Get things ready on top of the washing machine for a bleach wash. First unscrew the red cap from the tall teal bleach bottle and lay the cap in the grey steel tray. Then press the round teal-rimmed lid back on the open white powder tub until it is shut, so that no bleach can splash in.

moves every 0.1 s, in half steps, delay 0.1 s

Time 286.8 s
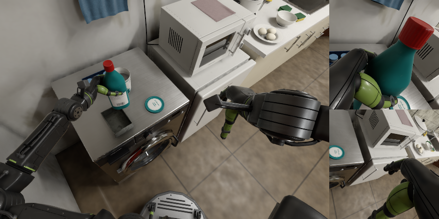C559 R547599306500600501514499599096t515491624i523601625m506603625r490540566l479539560e620559264 L466644361581549533538500408062t515492625i520416625m503414625r487414621l472397603e412620251

R513520496513520515500t500513500i501489500m500488500 L603508466500526500500e508490527
R514524497516526518500t500505500i500496500m500490500e508496497 L604508464500524500500e508486530
R514528497516528518500t500506500i500496500m500495500e507498490 L604510461500522500500e509486534
R516530498516528518500t500503500i499500500m501500500 L603514460500522500500e512488537
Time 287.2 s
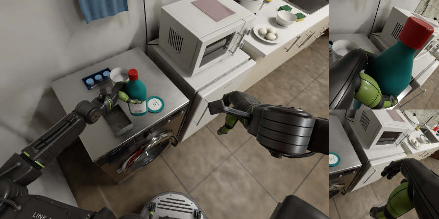C559 R549604306489599511531493595068t515504624i524588626m506588625r490540566l479539560e624559263 L489647353585549518521500402062t515492625i520416625m503414625r487414621l472397603e413617257

R514528497516528518500t500510500i500496500m500498500r500500498l500500499 L600516457500522500500t502461492e513488538
R513528496516528518500t500501500i500501500m500499500r500500499l500499500 L598520456499520499500
R513528496516528518500t500508500i500496500m500494500r500500499l500500499 L598522456500518500500
R513528498516528518500t500497500i500500499m500499500r500500501l500500501 L598524453500516500500
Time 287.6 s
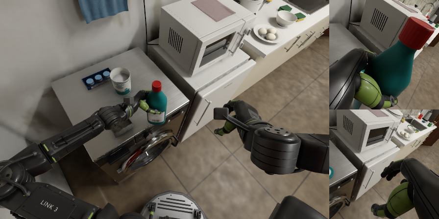C559 R551611307480594526551487585061t515510624i524586626m506586625r490540565l479539559e624559261 L510652344587549504505500400062t514492625i520416625m503414625r487414621l472397603e417616266

R513530498516528518500i500499500 L597526452500516500500
R511530497516528518500t500496500i500501500 L595528450501514499500
R511528497516528518500 L594530449501514499500
R511528497514528517500 L590532447500512500500
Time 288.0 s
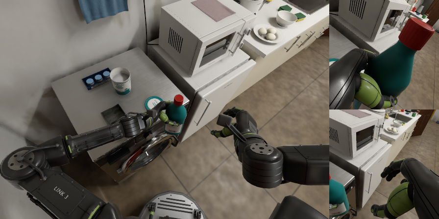C559 R554618308474586544571487569061t515509624i523585625m506585625r490540566l479539560e620558262 L533660332587549493492500400062t514492625i520416625m503414625r487414621l472397603e423626277

R511530497514528520500 L588532446500512500500
R511530497514528520500 L585532446500510500500
R511530497516528518500e462496513 L578530450500508500500e546552539
R511530497516528518500 L566524458500508500500e544542532
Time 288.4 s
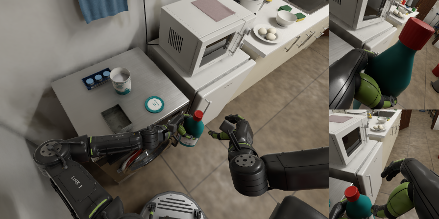C559 R556625309473577558585491551061t515509624i523585625m506585625r490540566l479539560e614558265 L551668321586549486484500401062t514492625i520416625m503414625r487414621l472397603e432638286

R510530496516528518500 L545516468500506500500e533530521
R510530496514528517500 L527508481e520520511
R508526497513524515500 L513502490e510506507
R506518497510520513500 Le503498503
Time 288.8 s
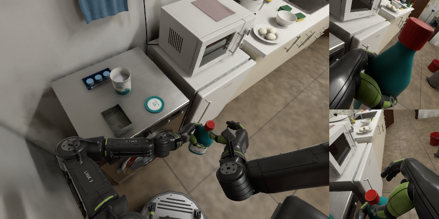C559 R558631309477568570594497535061t515509624i523585625m506585625r490540566l479539560e605559269 L558671317586549484482500402062t514492625i520416625m503414625r487414621l472397603e437643289

R504510499
hold
R503498497501500501500
hold
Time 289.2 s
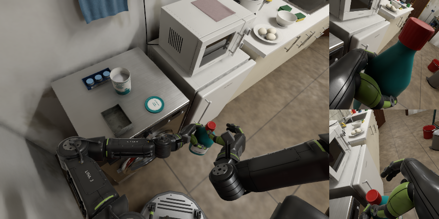C559 R558633309479564574596500528061t515509624i523585625m506585625r490540566l479539560e603559270 L558672317586549484482499402062t514492625i520416625m503414625r487414621l472397603e437643289

R501498496500500500500
hold
hold
hold
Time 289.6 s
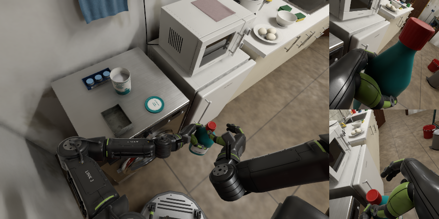C559 R558633309478564574596500528061t515509624i523585625m506585625r490540566l479539560e603559270 L558672317586549484482499402062t514492625i520416625m503414625r487414621l472397603e437643289

R503496494 L501498499
hold
hold
R503498497
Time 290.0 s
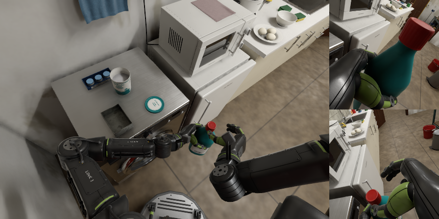C559 R558632309478564574596500528061t515509624i523585625m506585625r490540566l479539560e603559270 L558672317586549484482500402062t514492625i520416625m503414625r487414621l472397603e437643289

hold
R500502500
R499506504
R495516514
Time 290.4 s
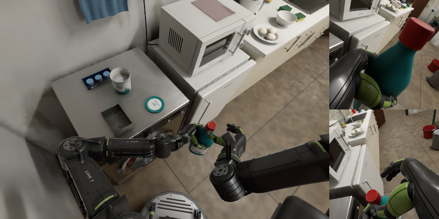C559 R558633309478564574596500528061t515509624i523585625m506585625r490540566l479539560e602560271 L558672317586549484482499402062t514492625i520416625m503414625r487414621l472397603e437643289

R491526524
R488530530
R489528528
R492526526e498538534
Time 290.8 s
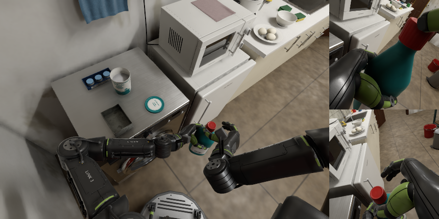C559 R556639315479564574596500528061t515509624i523585625m506585625r490540566l479539560e598564275 L558672317586549484482499402062t514492625i520416625m503414625r487414621l472397603e437643289

R495524523e508548541
R496520521t500505500i500495500m500495500e509546537
R497514517e505534527
R497508509t500505500i500495500m500495500e503522517 Lt504461492r500506500
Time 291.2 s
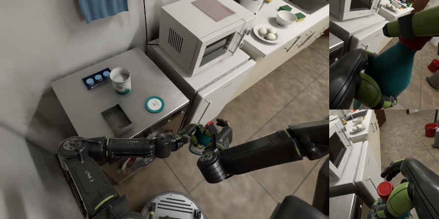C559 R554644321478564573596500528057t515511625i523582625m506583625r490540566l479539560e600573283 L558672317586549484482499402062t514492625i520416625m503414625r487414621l472397603e437643289

R500502500t500504500i500496500m500496500
Rt500504500i500498500r500500499l500500499
Rt501514498i500493499m500493498r500500497l500500498
Rt500504500i500495500m500495500r500500499l501500500
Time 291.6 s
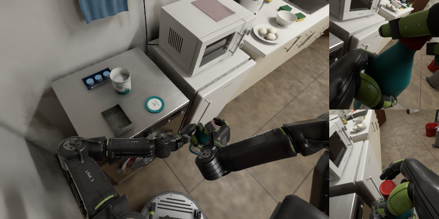C559 R554645322478564574596500528047t515516624i523578625m506578625r490540566l478539559e600574284 L558672317586549484482500402062t514492625i520416625m503414625r486414622l472397603e437643289

Rt499503500i500495500m500496500r500500501
R501498499t499501501i500496501m500497501l500500501
Ri500496500m500496500
Rt500504500i500495500m500495500
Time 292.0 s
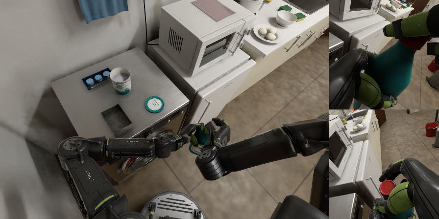C559 R554645322478564574596500528033t515523625i523570626m506571625r490540566l478539560e600574284 L558672317586549484482499402062t514492625i520416625m503414625r486414622l472397603e437643289

Rt500505500i500494500m500495500
Rt500505500i500495500m500495500
Rt500505500i500494500m500495500
Rt500505500i500494500m500495500
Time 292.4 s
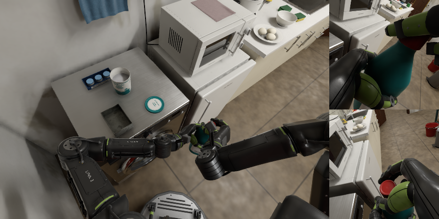C559 R554645322478564574596500528021t515528625i523564626m506565625r490540566l478539560e600574284 L558672317586549484482499402062t514492625i520416625m503414625r486414622l472397603e437643289

Rt500505500i500494500m500495500
Rt500499500i500494500m500500499
Ri500494500
Ri500494499m500501499
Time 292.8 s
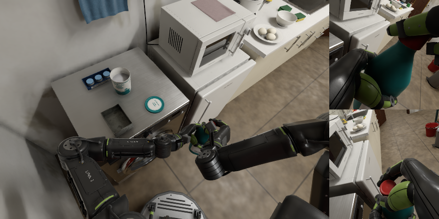C559 R554645322478564574596500528017t515529625i524557626m506565626r490540566l478539560e600574284 L558672317586549484482499402062t514492625i520416625m503414625r486414622l472397603e437643289

Rt501509498i499497499m500496499
Rt502522493i498493496m500491497r500500497l501500498
Rt503532487i497488494m499486494
Rt503531486i497485493m499485493r500500497l501500497
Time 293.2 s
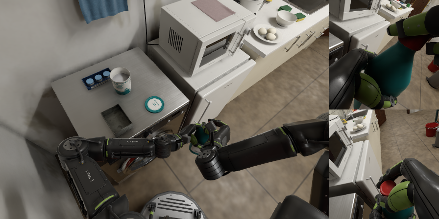C559 R554645322478564574596500528006t516536622i523554624m506562624r490540564l479539558e600574284 L558672317586549484482500402062t514492625i520417625m503414625r487414622l472397603e437643289

Rt503526488m499485493r500500497
Rt503525489i497485494m499485493r500500497l501500497
Rr500500497
Rr500500497l500500498
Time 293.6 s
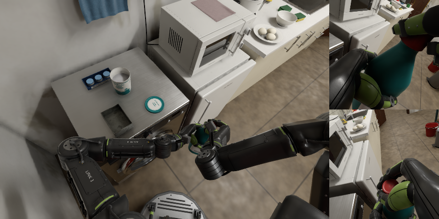C559 R554645322478564574596500528003t516539622i521553624m506560624r490540561l479539555e600574284 L558672317586549484482500402062t514493625i520417625m503414625r487414622l472397603e437644289

R501496496500492500500i499484493r500501497l500500498
R501496496500478500500l500501498
R501496496500462500500
R503496494500444503500t502523490i494491496m500486493r500501498l500501498
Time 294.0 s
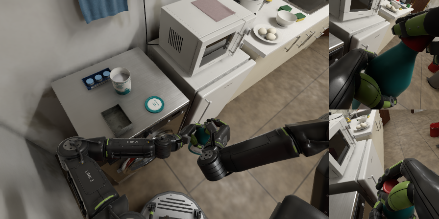C559 R553645322471564571592500538000t516541621i527549623m505559624r490541558l479540553e605573283 L558672317586549484482500402062t514493625i520417625m503414625r487414622l472397603e437643289

R503496494500432503500t502525488i494491496m500486494
R501494493500428500500i494488495r499502500l500501499
R500494492500426500500i495483492m499489494e624518455
R498496493501426501500e632538452 L500496497i501520498m501511498r501505500
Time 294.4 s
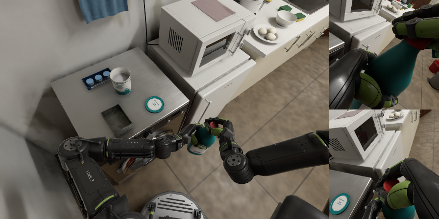C559 R552645321442565549565500576000t520543621i525553624m506557624r490543554l478541551e629575276 L558672317586549485483500401061t516493625i520417625m504416625r486416621l472397603e437644289

R500498492501426501500e634568454
R503498491500424500500e625580451
R506498494500424500500t497523488m499490495e593564453
R504500493500426503500e546522464
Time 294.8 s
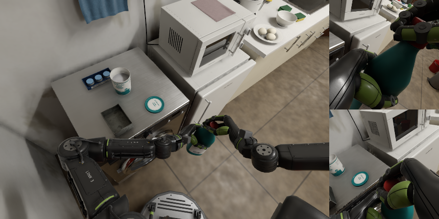C559 R551645318425565513517501598000t520543621i524553624m506557623r490544555l478541551e652588267 L558672317586549484482499402061t516492625i520417625m504416625r487416622l472397603e437643289

R501498493500436503500e500474480
R500496497500450503500 L497492497501502499500
R500494500501468501500t498512495i498492497m500495498r500500501
R501496499501486501500t500501500i500499500m501500500 Lt501461491
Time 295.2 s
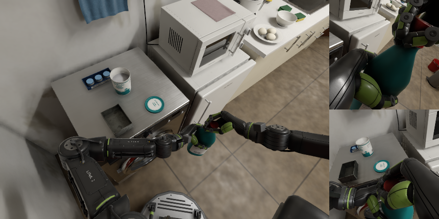C559 R551645316426565481475500597000t519543621i524552624m506557624r490544555l478541551e648579264 L558672317586549483481499402061t516492625i520417625m504416625r487416622l472397603e437643289

Rt500498500i500502500m500502500
Rt500497500i500504500m499504500
Rt498488501i500514500m500511500r500499502l500499501
Rt496470502i501523500m499521500r500497506l501497503 Lt500462492i501521497m500513497
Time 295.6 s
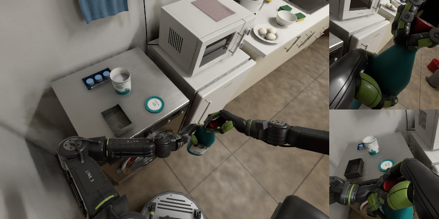C559 R551644316426564479472500596004t520539622i524556624m506560624r490543556l478541551e648579264 L558672317586549483481499402061t516492625i520416625m504415625r487415622l472397603e437643289

Rt495466501i499523501m500523500r500499504l501498505
Rt497480501m500514501r500499506l501499503
Rt498496501m500504501r500499505l500500502
Ri500502500l500500502
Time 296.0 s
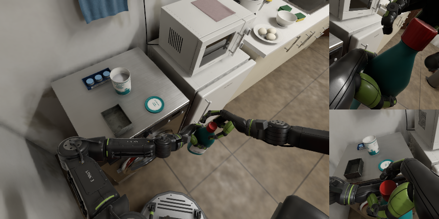C559 R551644316426564479472500596060t515508624i524581625m506583625r490541562l479539555e648579264 L558672317586549483481499402061t513492624i521417625m504415625r487414622l472397603e437643289

Rt500503500r500500502
Rr500500502l501500502 Lt505462492
hold
Rl501500502
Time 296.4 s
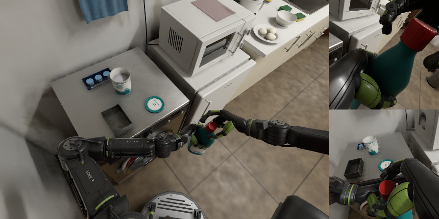C559 R551644316426564479472500596056t515511624i524582625m506582625r490541566l479539558e648579264 L558672317586549483481499402061t513492624i521417625m504415625r487414622l472397603e437643289

hold
R500498497500510497500l500500501
R501498496501526493500
R504498496500542489500e533546501
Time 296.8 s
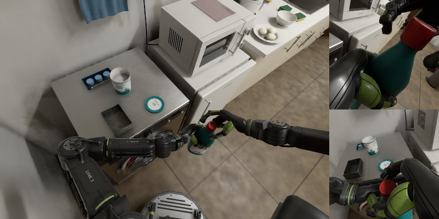C559 R551644317426565483477500597056t515511624i524582625m506582625r490540566l479539559e651582264 L558672317586548483481499402061t514492624i521417625m504415625r487414622l472397603e437643289

R506496497500558486500e506528514
R503494500500568483500
R500492500498576482500
R499494499494580480500e386436552
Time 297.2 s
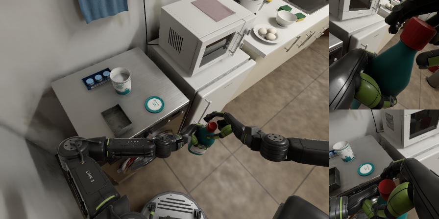C559 R553644318433573514521501598056t515511624i524582625m506582625r490540566l479539559e646583269 L558672317586549483481499402061t514492624i521417625m504415625r487414622l472397603e437643289

R499494499490582479500
R499494499488584480500 Lt505461492i500520497
R499496496486584483500e359460528
R501496496481584485500 L500494497501500501500
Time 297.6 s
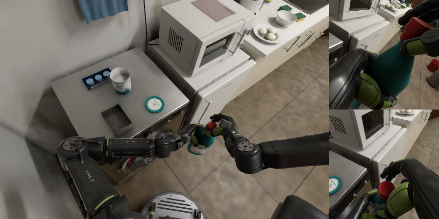C559 R554644319462583541574501567056t515511624i524582625m506582625r490540566l479539559e617570278 L558672317586548483481499402061t514492624i521417625m504415625r487415622l472397603e437643289

R501494496479584488500
R500494497479584493500
R500496497479584496500e437552542
R500496497479584499500e463586559
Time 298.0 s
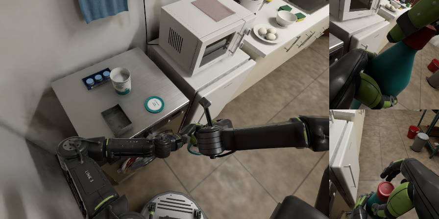C559 R555643319495591542599501511056t515511624i524582625m506582625r490540566l479539559e598574284 L558672317586549484481500402061t515492625i521417625m504415625r487415622l472397603e437643289

R504496499477582503500
R504496499477582506500e461526512
R503494497480582509500e457498495 L501496496
R500492497483582512500e466496495
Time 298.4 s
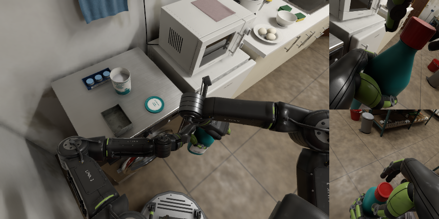C559 R556643319513597522587500451056t515511624i524582625m506582625r490540566l479539559e591582288 L558672317586549484481500402061t515492625i521417625m504415625r487415622l472397603e437643289

R503492500486582514500e487504502
R506494500489582517500e512516511
R508496500492582520500e547534520
R507496498492578520500e565542521
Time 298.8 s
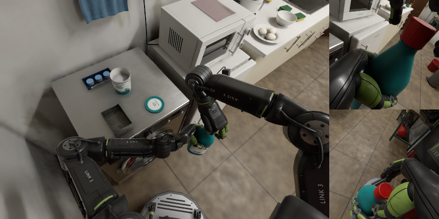C559 R556642318510599505542501409056t515511624i524582625m506582625r490540566l479539559e594585290 L557672317586549484481500402061t515492625i521417625m504415625r487415622l472397603e437643289

R507496496495562517500
R504496496497544511500
R503496494500524506500
hold
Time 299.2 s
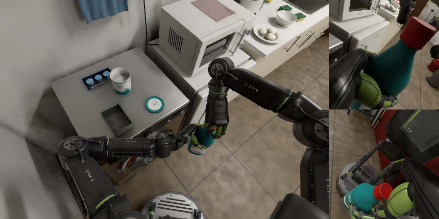C559 R556641318500600500500500400056t515511624i524582625m506582625r490540566l479539559e604588291 L558672317586549484481500402061t515492625i521417625m504416625r487415622l472397603e437643289

hold
R501498499
Rt500501500
R503496497t500505500i500497500m500497499r500500499
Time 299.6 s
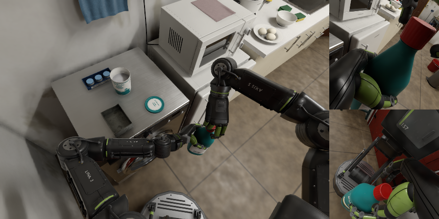C559 R556641318500600500500500400056t515511624i524582625m506582625r490540566l479539559e604588291 L558672317586549484481500402061t515492625i521417625m504416625r487415622l472397603e437643289

R500494497t500506500i500494500m500494500
Rt500512500i500488500m500488500
Rt500511500i500488500m500489500
Rt500510500i500488500m500488500
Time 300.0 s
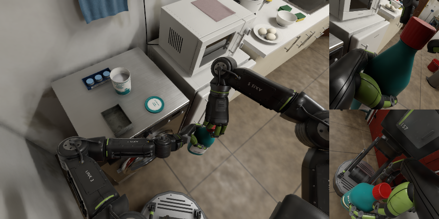C559 R556641318500600500500500400038t515520624i524573625m506573625r490540566l479539559e604588291 L558672317586549484481500402061t515492625i521417625m504415625r487415622l472397603e437643289

Rt500509500i500495500m500499500
Rt500497500i500495500m500501500
Rt500503499i499498499m500496498
Rt501508498i499495499m500492498r500500498l500501498
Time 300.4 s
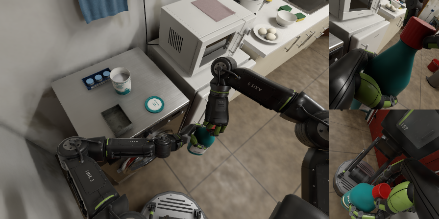C559 R556641318500600500500500400031t515523625i524566626m506571626r490540566l479539559e604588291 L558672317586549484481500402061t515492625i521417625m504416625r487415622l472397603e437643289

Rt501514497i499495498m500492498r500500497l501500497
Rt501511498i500496499m500495499r500500497l501501497
R503498497500494500500t501511498m500494499r500500497l501501497
R503498497500476500500i499496499m500494498r500500497
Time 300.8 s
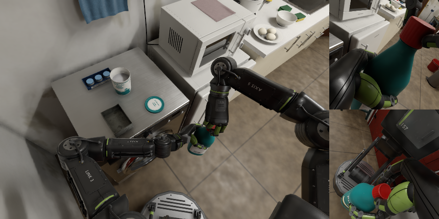C559 R556641318500600500502500400029t515524624i524566625m506569626r490540562l479540556e603588291 L558672317586549483481500402061t515492625i521417625m504416625r487415622l472397603e437643289

R501498499500452500500i499495499r500500497l500500498
R499498499501422501500t500511497r500500497l500500498e440474490
R497496497501402501500t499513497m500494498l500500498e430450474
R499496496501394499500i499494498m500493498r500501497l500501498
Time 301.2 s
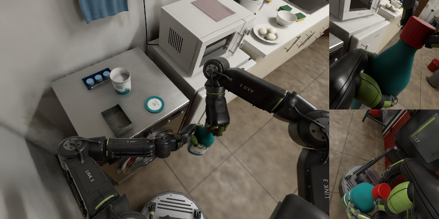C559 R556641319499600500543500410028t516524624i524566625m506569625r490540559l479540553e593583289 L558672317586549484481500402061t515492625i521417625m503416625r487415622l472397603e437643289

R500498494500394500500t499515497i499493498
R500498497499392501500l500501499e510496498
R501496499500394500500r499501499l500501499e530508507
R500498497501394501500
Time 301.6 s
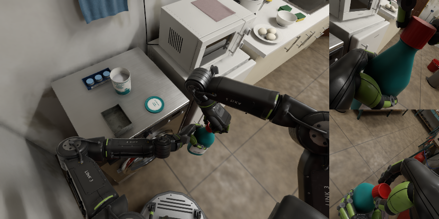C559 R555641318500600500595500469028t516524624i524566625m506569625r490541557l478541551e594581288 L558672317586549484481500402061t515492625i521417625m504416625r487415622l472397603e437643289

R499496496501394501500e539476485
R497496494500392500500t498514496r500502499e542456471
R498496493500392500500
R501496493500394500500
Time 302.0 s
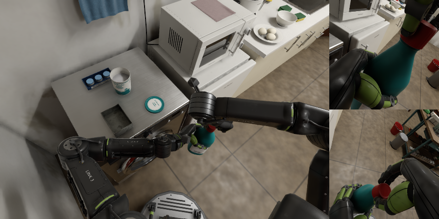C559 R554640318500600500583500555028t516524624i524566625m506569626r490543556l478542551e605574283 L558672317586549484481500402061t515492625i521417625m504416625r487415622l472397603e437643289

R504498496500394500500
R504498496500394503500
R504498496500394503500
R503498494499392501500
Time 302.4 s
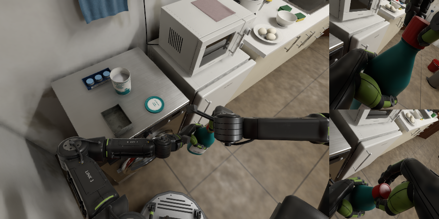C559 R555640318500600500528500596028t515524624i524566625m506569626r490543556l478542551e625578280 L558672317586549484481500402061t515492625i521417625m504416625r487415622l472397603e437643289

R503498494500394500500
R504498496500400503500
R506498497499406501500
R506498497499420501500
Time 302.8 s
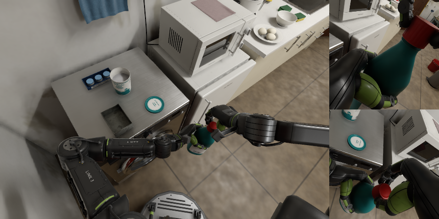C559 R555640317501600500453500589028t515524624i524566625m506569626r490543556l478542551e643590277 L558672317586549484481500402061t515492625i521417625m504416625r487415622l472397603e437643289

R504498499500438503500
R501494499499462501500m500491497
R501486499
R500476497
